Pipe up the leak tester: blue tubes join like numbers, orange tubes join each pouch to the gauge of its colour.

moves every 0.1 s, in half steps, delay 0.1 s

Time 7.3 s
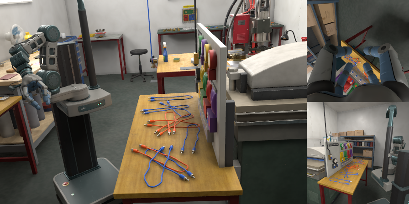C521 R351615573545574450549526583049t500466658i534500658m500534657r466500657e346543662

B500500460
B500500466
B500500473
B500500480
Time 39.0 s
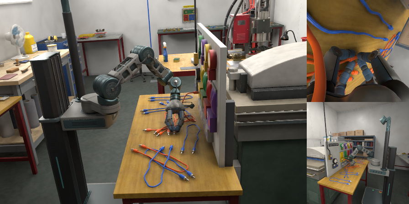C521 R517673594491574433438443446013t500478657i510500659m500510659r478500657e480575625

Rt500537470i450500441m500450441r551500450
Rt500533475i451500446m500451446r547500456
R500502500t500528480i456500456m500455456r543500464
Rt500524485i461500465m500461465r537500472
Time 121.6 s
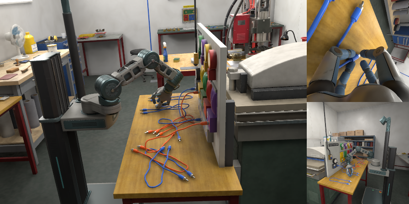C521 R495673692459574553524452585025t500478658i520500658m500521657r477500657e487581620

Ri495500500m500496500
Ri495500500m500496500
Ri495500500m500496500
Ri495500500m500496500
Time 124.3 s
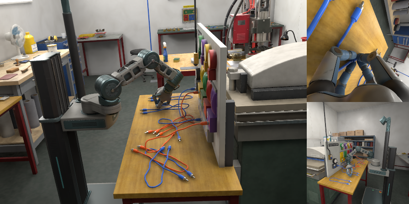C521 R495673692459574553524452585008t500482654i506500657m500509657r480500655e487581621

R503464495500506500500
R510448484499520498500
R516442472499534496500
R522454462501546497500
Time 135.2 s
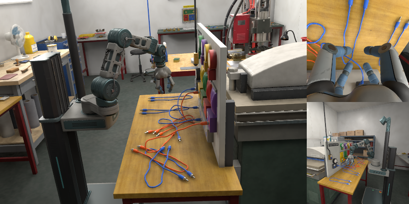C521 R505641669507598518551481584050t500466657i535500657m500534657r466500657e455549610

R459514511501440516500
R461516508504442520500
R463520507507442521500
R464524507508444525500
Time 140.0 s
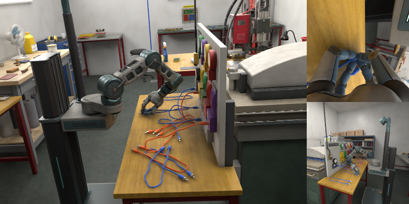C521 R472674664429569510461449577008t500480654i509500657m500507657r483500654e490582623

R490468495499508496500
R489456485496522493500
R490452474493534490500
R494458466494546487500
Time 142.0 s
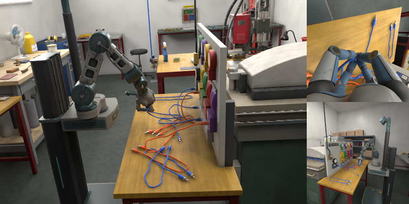C521 R481655631512581557587463533008t500480654i509500657m500507657r483500654e434547580

R524490463495556497500t500527483i456500457m500457457r538498469e439492504
R526492463496556495500t501530480i452500450m500453450r542498464e432496509
R525490465500556492500t501527483i456500457m500457457r538498469e443498512
R529490466501556491500t501530480i453500450m500454450r542498464e458496513
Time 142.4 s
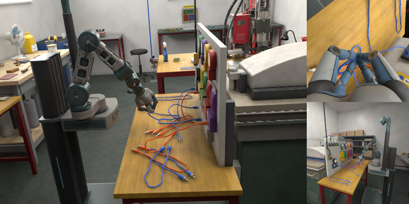C521 R487653623535582545592462497008t500480654i509500657m500507656r483500654e422545581

R532494467503554491500t501533476i450500442m500451443r545498457
R534494467507554489500r545498457
R539496469508554487500t501533476r545498458
R547498471510554486500r545498458
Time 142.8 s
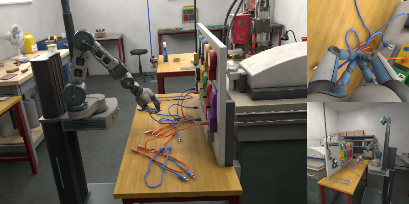C521 R495651615556577530581456460007t500480654i509500657m500507656r484500654e415545584

R555502475512554486500t501532477r545498458
R573506486510550486500t501532477r545498458
R589512497507546489500t501532477r545498458e571530547
R600520513508540493500t501532477r545498458e595532548
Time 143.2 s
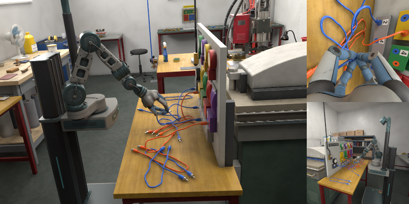C521 R508652610571569512556454431007t500480654i509500657m500507656r484500654e420547589

R604526526513530496500t501532477r545497458e601534542
R595532535521512500500t501532477r544497458e593540521
R585532538525498501500t501532477r544497458e580538500
R579524526519494500500t501532477r544497458e567534492
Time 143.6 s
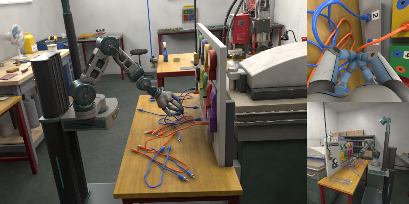C521 R529657616574567508543463418007t500480654i509500657m500507656r484500654e439554597

R573516513r545500456
R558510505t500531478i451500446m500453446r543500459
R540506500502498499500t500527483i455500456m500456456r539500468
R520504498t500523486i460500463m500461464r534500474
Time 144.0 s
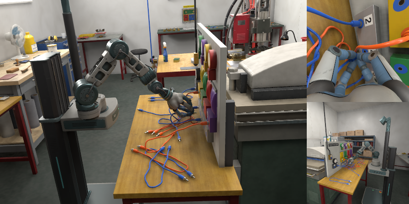C521 R542660619573566514545468416007t500480654i509500657m500507656r484500654e451560596

hold
hold
R500502500
R502502499500502500500
R504504501499510496500
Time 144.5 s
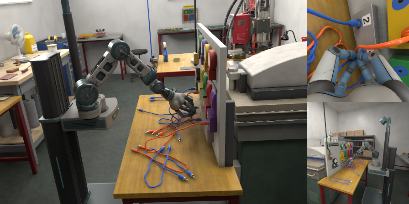C521 R544661618573566515545469416008t500480654i509500657m500507656r484500654e453561595

R507504502500516492500
R507502502t500525485i457500460m500459461r536500471
R511500501t500528481i454500453m500455453r540500465
R512500498
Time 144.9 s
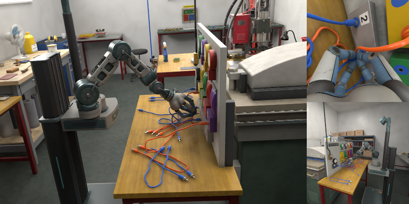C521 R545661619576564509538467414008t500480654i509500657m500507656r484500654e453563599

R513502500t500524486i459500462m500460463r535500473
R511502501t500523486i459500463m500461464r534500474
R510502499
R515500500499502498500t500527483i455500456m500457457r538500468
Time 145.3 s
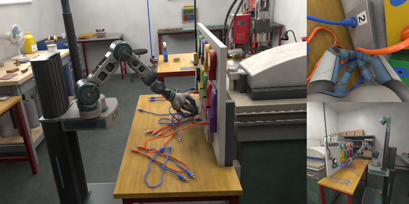C521 R547661618576564509538467413008t500480654i509500657m500507656r484500654e455563599

R516500499t500530479i452500449m500454450r542500462
R518502498t500533476i450500442m500451443r545500456
R516502499
R521502500
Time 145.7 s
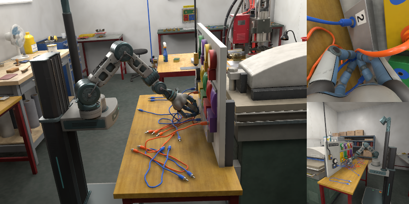C521 R548661618576564508537467413007t500480654i509500657m500506656r484500654e456564599

R523502499
R527502498
R529504499
R533504498
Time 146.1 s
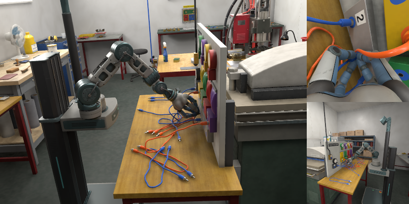C521 R549661618576564509538467413007t500480654i509500657m500506656r485500653e457564599

R535504498
Rr543500459
R533506498
R504504501500500500500
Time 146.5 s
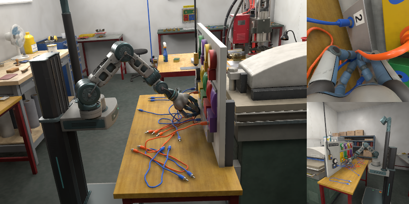C521 R550661618576565509538467413007t500481653i509500657m500506656r485500652e458564598

R506504500499500498500
R506504500
hold
hold
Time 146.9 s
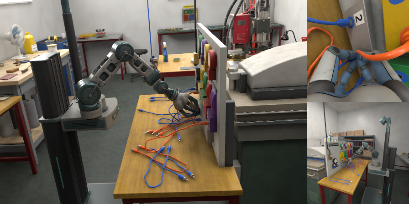C521 R550661618576565509538467414007t500481653i509500657m500506656r485500653e457564598

hold
R504504501501502496500
R500504500
R498504501
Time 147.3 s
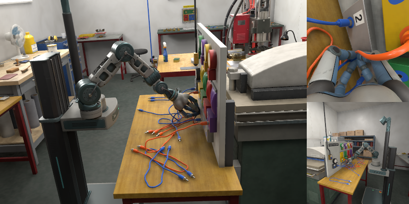C521 R550661618577564509537467413007t500481653i509500657m500506656r485500653e457564599

R498504501
hold
hold
R500500500
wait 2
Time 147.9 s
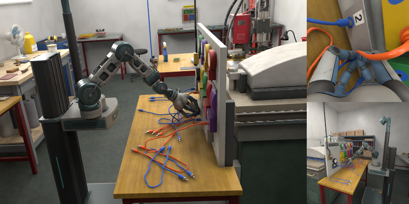C521 R550661618577563508537467413007t500481653i509500657m500506656r485500653e457564599

hold
Rt500530479i452500446m500453447r542500461
Rt500521489i467500470m500469471r529500479
R496498499t500501501i500500494m500502495r502500499
R484492495501504504500t500492504i518500500m500520501r488500504
R468478485500510508500t500492504i518500502m500520502r486500505
R453458471501520516500t500492503i515500503r484500505
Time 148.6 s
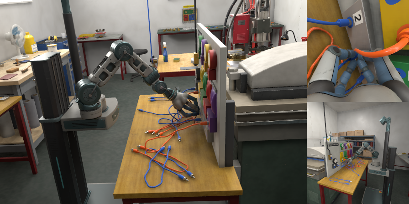C521 R548660617576565507536468412019t500476656i516500655m500515655r482500654e456563599

R449436457503530522500t500488502i514500502m500515502r486500503
R447422443502538527500t500491500r491500500
R445414438500544527500t500495499i507500500r495500499
R444410436498550526500t500500499r499500499
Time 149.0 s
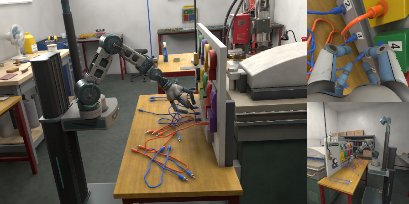C521 R535644605563577490517474405050t500464658i533500658m500533658r465500658e441550594

R444410440496554522500
R442412447498560515500
R441418460500564508500
R443428480505564496500
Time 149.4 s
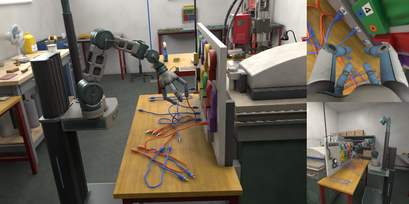C521 R524628595547583470486474405050t500465657i534500658m500534658r465500657e435546592

R448454495505562490500
R453496498501562489500e515512533
R464544492494558495500
R478586482487546504500
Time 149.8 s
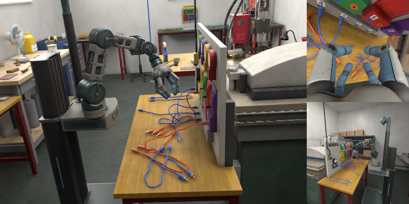C521 R513623592535582454445479419050t500465657i534500658m500534658r465500657e434545595

R489608472481534514500
R496614466481524519500
R499606469483518518500
R499592471484514517500
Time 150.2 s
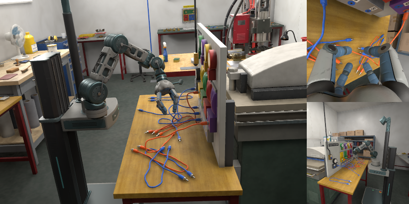C521 R510645586515577438431463438050t500465657i534500658m500534658r465500657e449555606

R501574477488510514500
R502552485493506511500
R501532491495502506500
R501514496
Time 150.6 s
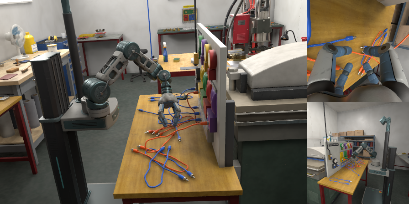C521 R510658581503573431431452446050t500465657i534500658m500534658r465500657e462566612

R499504498
R498500501500500500500
R500500500
hold
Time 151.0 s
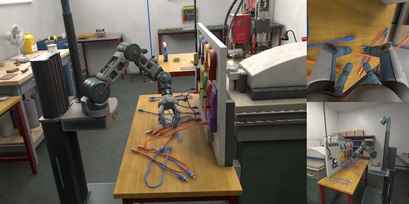C521 R510660581502572431431451447050t500465657i534500658m500534658r465500657e463567613

R505500496500498500500t500501500i497500499m500496499r502500500
R513500490502492499500t500511496i483500494m500483493r516500494
R527502479503486501500t500502499i496500499m500496498r503500499
R539504469503480501500t500513495i481500492m500481492r519500492
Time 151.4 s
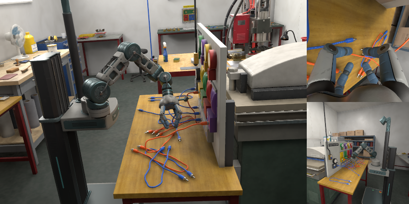C521 R512660579505573431433451444037t500470656i527500655m500526655r472500655e464567612

R542512468502478499500t500499501i501500501m500501501r499500501e501506477
R535528472502482499500t500508498i488500496m500488496r512500496e507518481
R524542482500488500500t500493504i512500505m500512505r489500505
R512546492500494500500
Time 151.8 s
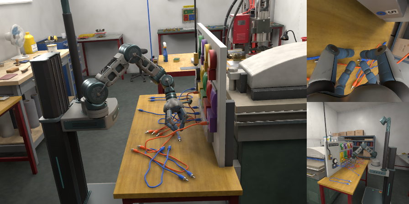C521 R520664573513573433442452435024t500475654i519500653m500519653r480500653e465569608

R504540499t500493503m500513505
R499530498
R500518500
hold
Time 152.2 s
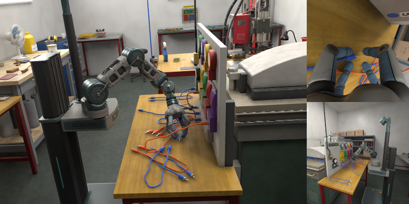C521 R521672573514573433443451434043t500469658i531500657m500531658r469500657e468574609

R498502501
R500502500
Rt500499500
R500502500500506500500
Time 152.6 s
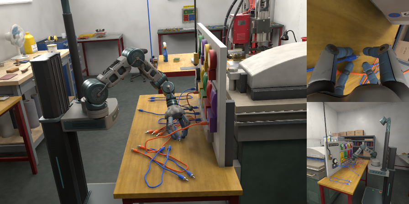C521 R521672573515573434442452434043t500469657i531500657m500531658r469500657e468574609

R498504501499524498500
R499506503499534498500t500504500i495500500m500495500r504500500
R501508502500522500500
R500508500t500504501m500495500r503500501
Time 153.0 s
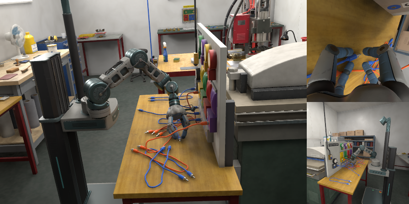C521 R521673573504573432432452444036t500473657i528500657m500528658r473500656e473577610

R497510497t500503501i495500500m500494500r503500501
R499510498t500503501i495500500m500495500r503500501
Rt500504501i495500500m500495500r503500501
Rt500498501i495500500m500494500r497500501
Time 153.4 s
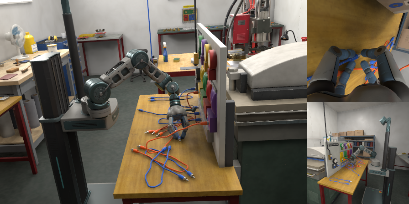C521 R521673573504573432432453444026t500478657i524500657m500523658r478500657e473577610

R499508496i495500500m500495500
Ri495500500m500494500
Ri495500500m500494500
Ri495500500m500494500
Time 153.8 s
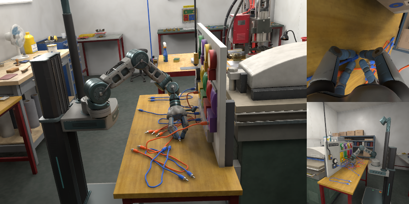C521 R521674573504573432432453444020t500478657i518500657m500517658r478500656e473578610

Ri495500500m500494500
Ri495500500m500494500
Ri495500500m500494500
Ri495500500m500494500
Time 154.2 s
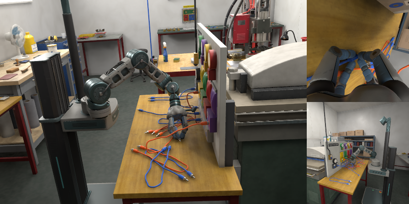C521 R521674573504573432432453444014t500478657i513500658m500511658r478500656e473578610

R499506498i494500500m500493499
R499504498i493500499m500492499
Ri492500499
R499502498i490500498m500495498
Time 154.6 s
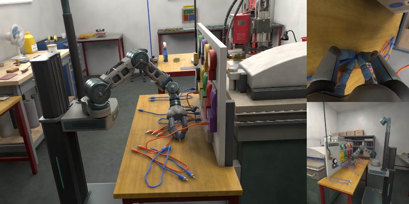C521 R521674573504573432432453444012t500478657i512500660m500509660r478500656e473578610

Rt500502499i489500494m500488493r503500499
R499504498t500519490i464500474m500463473r528500485
Rt500533478i449500448m500447447r546500464
Rt500537471i444500434m500443432r550500452
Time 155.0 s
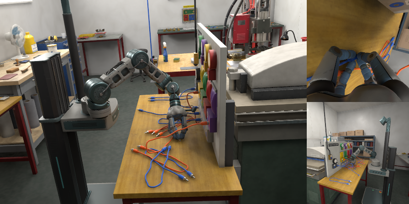C521 R521674573504573432432452444008t500480656i509500660m500508660r481500655e473578610

Rt500536473i445500435r548500453
Rt500534474m500444433r547500454
Rt500533475r545500456
R498496501
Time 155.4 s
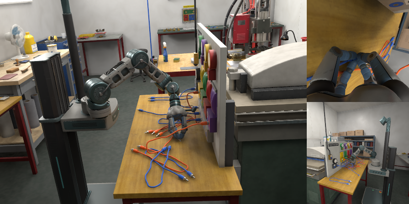C521 R521674573504573432432452445004t500483654i509500659m500506659r484500654e473578610

R492482500
R482462503498496501500t500530479i448500443m500447441r542500462
R468440510500488500500t500526483i452500452m500451451r537500469
R455426518501480502500t500523486i454500458m500454457r534500474
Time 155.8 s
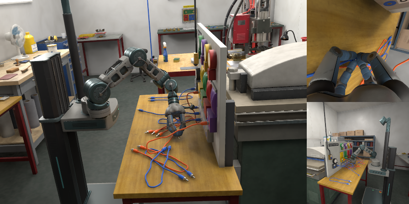C521 R518668574505573432433452443004t500483654i509500659m500506659r484500654e471574610

R445422525501474502500t500525484i452500455m500452453r536500471
R441424531498468501500t500528480i449500447m500448445r540500465
R437428534496464501500t500532476i446500439m500446437r544500458
R435432539494462502500t500533475i445500436m500445434r545500456
